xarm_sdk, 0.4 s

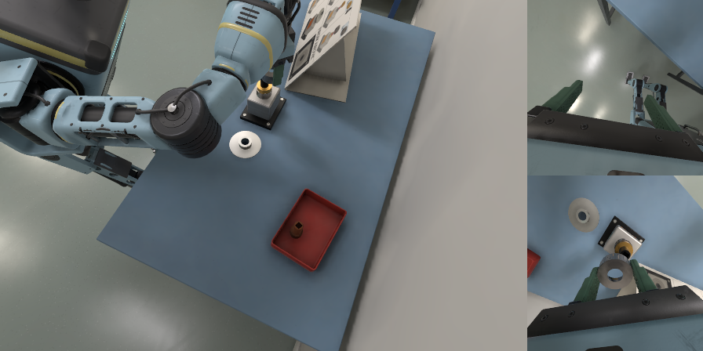R 538 -47 1025, -1 0 -100, -43 90 1, 53. L 301 384 1083, 0 0 -100, 0 -100 0, 110. Base. Camera 526 -622 1616, 0 44 -90, 100 3 2
right.set_servo_cartesian([537.7, -47.2, 1025.4, 179.7, -0.3, -154.6])
right.set_gripper_position(411)
left.set_servo_cartesian([301.3, 383.9, 1082.7, -180.0, 0.0, 0.0])
left.set_gripper_position(850)
base.move(0.0, 0.0, 0.0)

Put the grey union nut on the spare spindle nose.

right.set_servo_cartesian([523.0, -31.9, 1018.3, 179.4, 0.0, -132.3])
right.set_gripper_position(350)
left.set_servo_cartesian([301.3, 384.0, 1082.4, -180.0, 0.0, 0.0])
